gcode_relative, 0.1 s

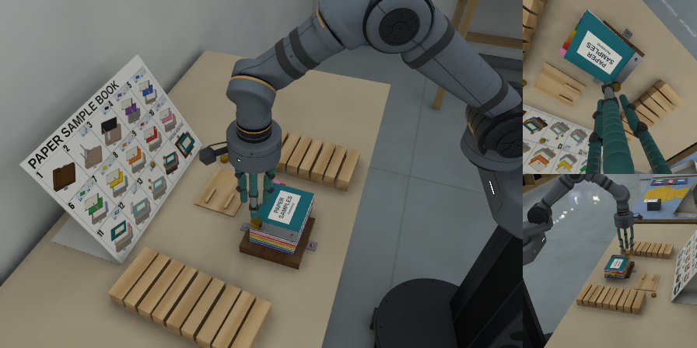R 609 117 133, 1 -2 -100, -91 42 -2, 40. Base. Camera 514 709 832, 9 -69 -72, -99 -13 0

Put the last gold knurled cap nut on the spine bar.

G91 G1 X6.7 Y-15.0 Z-1.1 A0.2 B-0.1 C8.3 S39.5
